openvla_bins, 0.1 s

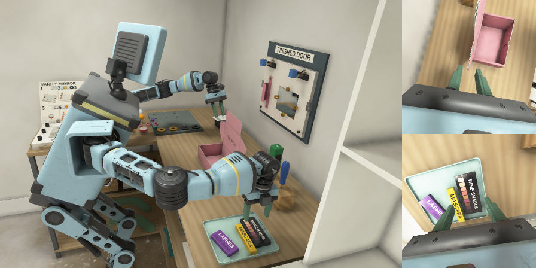R 196 286 921, -4 90 43, 96 -8 27, 69. L 102 -107 1431, 25 97 1, -94 24 -25, 29. Base. Camera 1549, 4 -90 -43

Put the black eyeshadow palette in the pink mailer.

131 137 132 128 128 128 159 128 128 128 128 128 128 68 128 128 128
